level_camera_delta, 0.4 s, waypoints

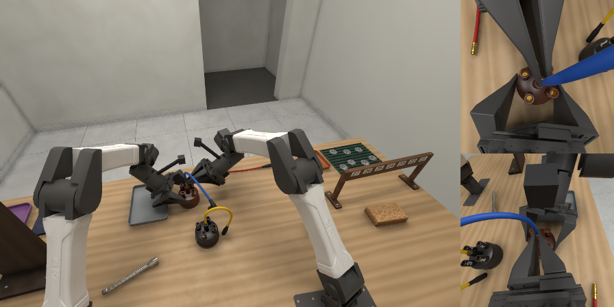R -138 552 503, -77 54 -35, -41 -1 91, 6. L -146 612 499, 64 77 -4, -8 1 -100, 70. Camera 654, 0 65 76, 100 0 0

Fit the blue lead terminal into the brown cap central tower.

R500503500500500500495 L500500500500500500495
